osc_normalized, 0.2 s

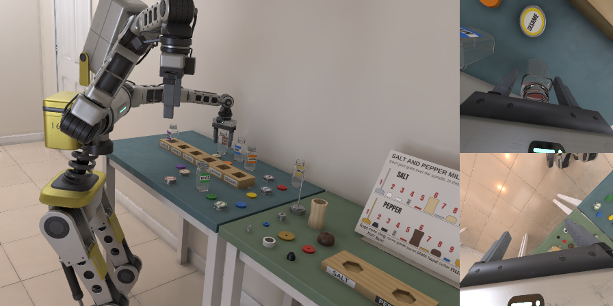R 331 -440 441, 0 0 -100, 0 100 0, 110. L 465 579 57, 0 0 -100, -85 53 0, 72. Base. Camera 441 -1345 644, 3 95 -32, 100 0 10

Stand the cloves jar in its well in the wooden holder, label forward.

[0.000, 0.000, 0.000, 0.000, 0.000, 0.000, -1.00, 0.000, 0.000, 0.000, 0.000, 0.000, 0.000, 0.34, 0.000, 0.000, 0.000]
